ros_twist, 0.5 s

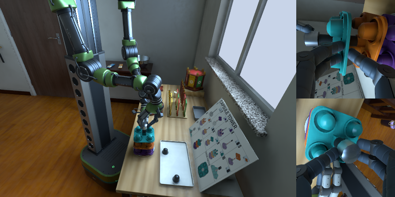R 486 -161 179, -23 -35 -91, -49 -76 42, 25, tips 0 -18 144, 12 25 146, -12 24 146. L 454 -118 117, 52 -84 -14, -7 12 -99, 3, tips 0 10 145, 12 -10 146, -12 -12 146. Base. Camera 809 -675 722, -44 73 -53, 85 53 3

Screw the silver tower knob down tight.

right_twist: {linear: {x: 0.001, y: -0.002, z: 0.001}, angular: {x: 0.02, y: 0.01, z: -0.83}}
right_gripper: {position: 0.010}
right_thumb: {thumb_x: 0.000, thumb_y: -0.002, thumb_z: 0.002}
right_index: {index_x: 0.000, index_y: 0.000, index_z: 0.000}
right_middle: {middle_x: 0.000, middle_y: 0.000, middle_z: 0.000}
left_twist: {linear: {x: 0.000, y: -0.001, z: 0.000}, angular: {x: 0.00, y: 0.00, z: 0.00}}
left_gripper: {position: 0.000}
left_thumb: {thumb_x: 0.000, thumb_y: 0.000, thumb_z: 0.000}
left_index: {index_x: 0.000, index_y: 0.000, index_z: 0.000}
left_middle: {middle_x: 0.000, middle_y: 0.000, middle_z: 0.000}
cmd_vel: {linear: {x: 0.000, y: 0.000}, angular: {z: 0.000}}
